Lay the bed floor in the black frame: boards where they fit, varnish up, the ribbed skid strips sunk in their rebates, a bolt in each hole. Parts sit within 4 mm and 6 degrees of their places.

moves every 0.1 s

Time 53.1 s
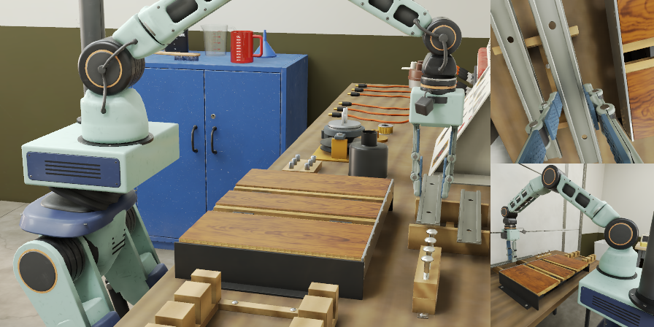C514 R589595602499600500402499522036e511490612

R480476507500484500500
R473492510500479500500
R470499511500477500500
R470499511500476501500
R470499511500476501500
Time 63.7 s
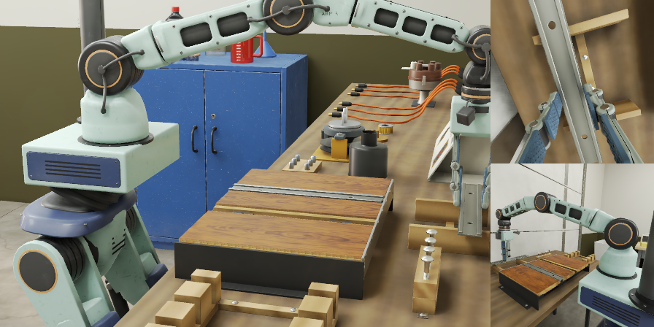C514 R607599596499600501403499526036e522514609

R483465498500491500500
R471476498500485500500e476450495
R460491498500479500500
R455499498500476501500
R455499497500476501500
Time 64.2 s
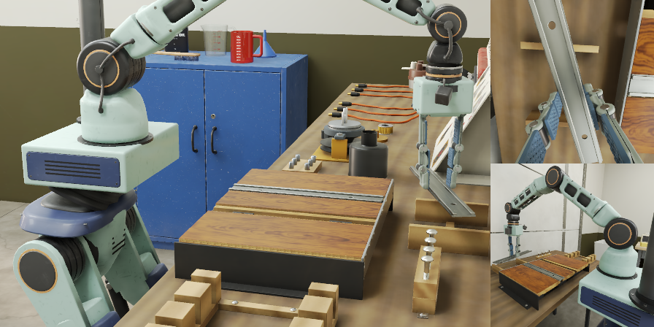C514 R589590595500600500401500490036e509489607

R455500497500476501500
R456500497500477501500
R455500497500476501500
R456500498500477501500
R457500497500477502500
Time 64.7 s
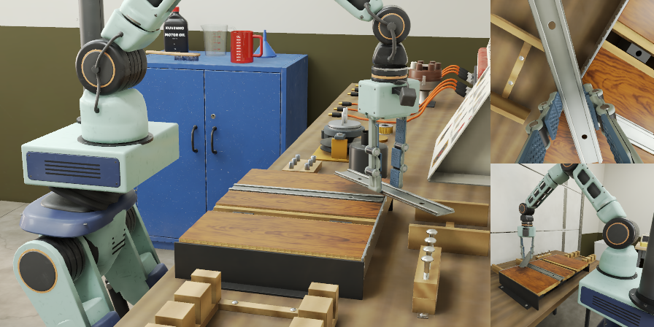C514 R564591593500600500415500447036e493473604

R457500497500476502500
R456499497500476501500
R456499497500477500500
R456500497500477501500
R457500497500477501500
